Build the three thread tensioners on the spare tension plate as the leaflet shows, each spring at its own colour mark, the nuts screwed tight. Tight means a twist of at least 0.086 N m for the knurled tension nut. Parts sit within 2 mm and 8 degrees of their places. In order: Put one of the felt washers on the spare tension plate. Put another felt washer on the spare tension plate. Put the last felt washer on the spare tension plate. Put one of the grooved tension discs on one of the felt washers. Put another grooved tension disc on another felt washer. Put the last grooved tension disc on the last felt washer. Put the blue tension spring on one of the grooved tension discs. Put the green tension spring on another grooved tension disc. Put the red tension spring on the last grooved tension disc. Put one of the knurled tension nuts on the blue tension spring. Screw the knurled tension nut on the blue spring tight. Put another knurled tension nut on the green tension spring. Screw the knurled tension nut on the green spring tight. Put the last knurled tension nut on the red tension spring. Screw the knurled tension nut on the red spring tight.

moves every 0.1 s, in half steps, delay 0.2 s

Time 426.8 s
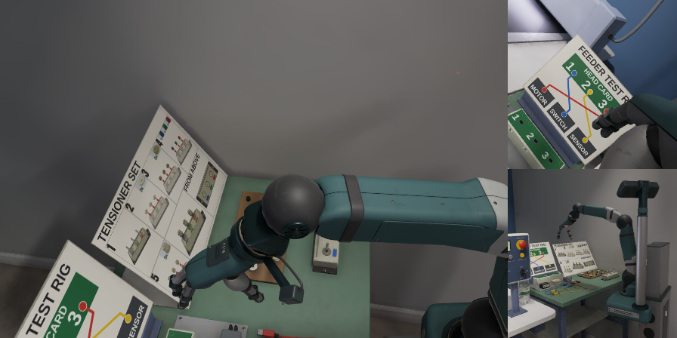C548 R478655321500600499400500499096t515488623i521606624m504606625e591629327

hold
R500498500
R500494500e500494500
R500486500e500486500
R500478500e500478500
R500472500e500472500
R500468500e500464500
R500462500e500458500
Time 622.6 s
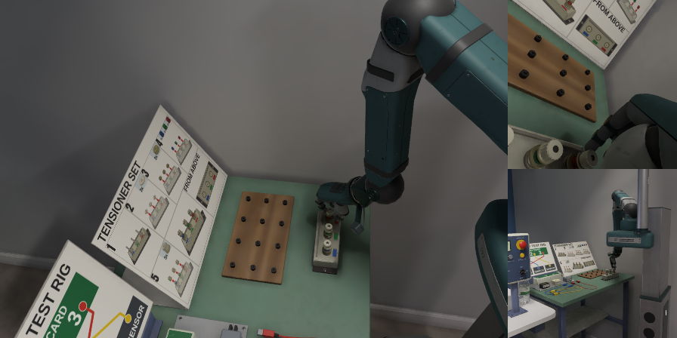C548 R537722407509599510424500565012t517530624i516570626m506543574e554581388

R507500516i500493499
R473500533500500500500
R459500531500496500500i500499500
R471500508500494500500i500502500
R484498488500494500500
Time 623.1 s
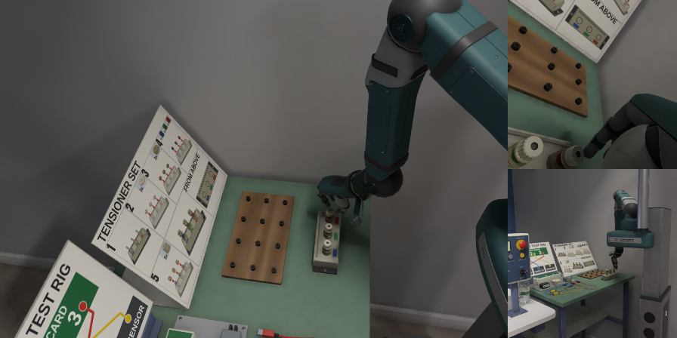C548 R536722413509599510426499568010t516528624i515563625m506543574e556581390

R484498483500494500500t502502500
R482500484500494500500t505503500
R477500488500494500500t507506500
R492500483t508510499
R523500470t507512498
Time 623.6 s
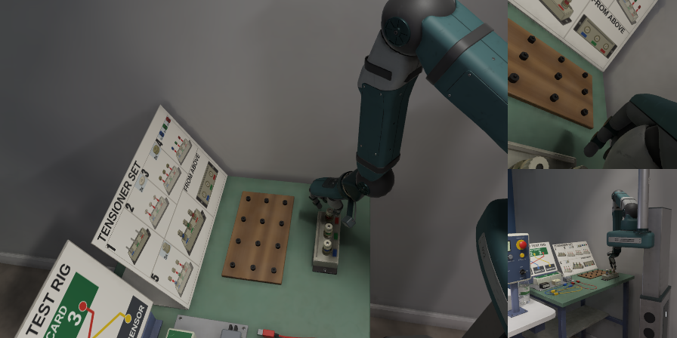C548 R532722410509599510423500564019t511520625i515565625m506543574e553581388

R538500472500504500500t503510498
R530498493500506500500t499502500
R517500511500506500500t497498500
R517502515500506500500t497496501
R521500515500506500500i499495499
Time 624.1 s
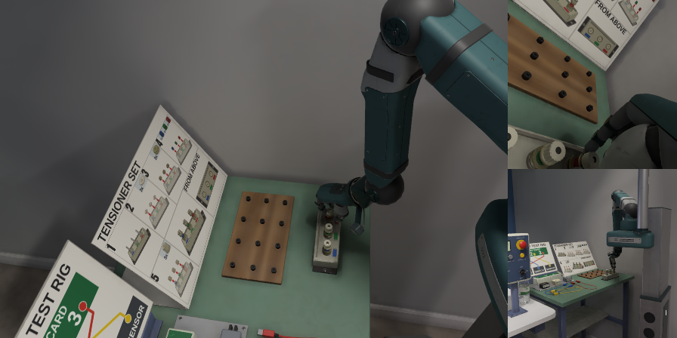C548 R536722406509599510424500565010t518531624i515569626m506543574e553581388

R526500511500508500500i500494499
R508500517i500494499
R473500533500500500500i501495500
R459500531500496500500i500499501
R471500508500494500500i500501501
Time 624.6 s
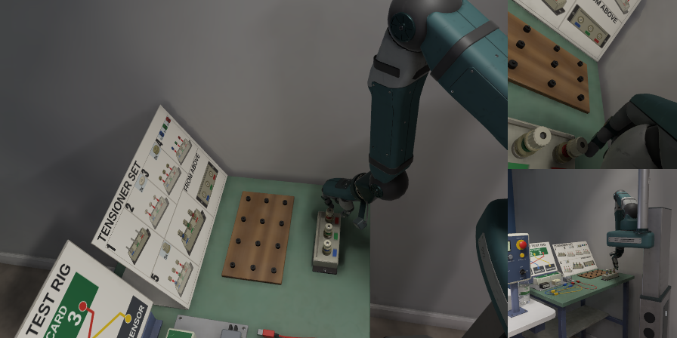C548 R539722410509599510427500568011t515527625i515565625m506543574e556582390

R484498488500494500500i500502500
R484498483500494500500
R482500484500494500500t505503499
R477500488500494500500t506506499
R492500483t508510499
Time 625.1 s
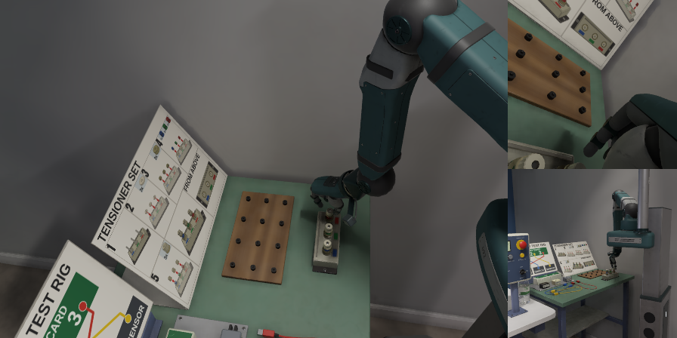C548 R533722411509599510424500565017t510522625i516565626m506543574e554581388

R523498470t506512498
R538498472500504500500t503511498
R530500493500506500500t499502500
R517502511500506500500t498498501
R517502515500506500500t497496501
